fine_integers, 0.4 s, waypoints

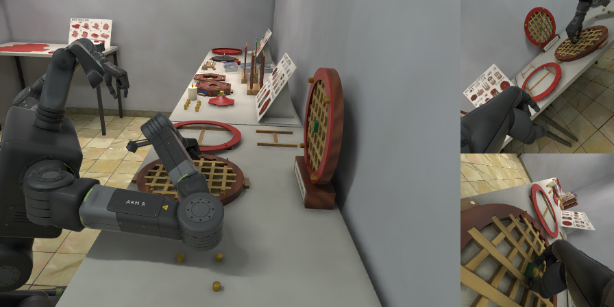R 496 -59 42, 38 -15 -91, 49 87 6, 14, tips 15 25 124, 15 64 125, 7 45 63, -10 43 56, -21 41 52. L 399 474 154, 13 -11 -99, -76 63 -17, 15, tips 15 -26 124, 15 -69 125, 6 -43 74, -10 -40 66, -22 -39 59. Base. Camera 152 -955 547, 43 80 -42, 89 -46 4
49570,-5909,4182,7038,26316,-718,1440,1491,2496,12449,1512,6391,12534,652,4482,6257,-1042,4313,5601,-2142,4081,5230,39871,47400,15397,-13022,27708,-2383,1538,1527,-2560,12447,1508,-6876,12532,601,-4320,7432,-1005,-4041,6592,-2165,-3892,5948,0,0,0

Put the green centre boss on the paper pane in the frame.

49556,-5893,4195,7059,26312,-716,1624,1491,2395,12450,1521,6492,12535,646,4436,6283,-1016,4246,5582,-2169,4135,5260,41739,40471,13042,-7818,29988,-1386,3232,1526,-1438,12447,1511,-7993,12533,602,-4343,7475,-1008,-4045,6577,-2103,-3906,5864,-2,-4,-4
